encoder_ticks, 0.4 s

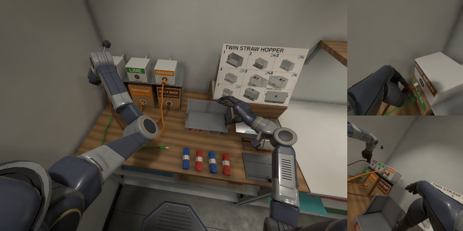R joints 62 22 -51 93 90 -57 -61, 544 -164 205, 48 57 -67, 53 42 74, 96, tips 15 -12 123, 21 106 124, 4 106 125, -13 107 122, -28 104 102. L joints -9 62 47 70 -58 -70 60, 650 449 251, 50 0 -87, 0 -100 0, 5, tips 17 -33 124, 16 -60 126, 7 -45 62, -10 -43 55, -22 -42 51. Torso joints 669. Base. Camera 110 10 675, 63 9 -77, 14 -99 0
2753,2297,1472,3104,3077,1395,1351,96,15,-12,123,21,106,124,4,106,125,-13,107,122,-28,104,102,1945,2758,2581,2847,1392,1252,2727,5,17,-33,124,16,-60,126,7,-45,62,-10,-43,55,-22,-42,51,669,0,0,2048

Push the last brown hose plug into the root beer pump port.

2753,2297,1472,3104,3077,1395,1351,96,15,-12,123,21,106,124,4,106,125,-13,107,122,-28,104,102,1956,2774,2572,2807,1382,1259,2749,0,17,-51,117,19,-40,118,7,-45,62,-11,-44,55,-21,-42,51,669,0,0,2048
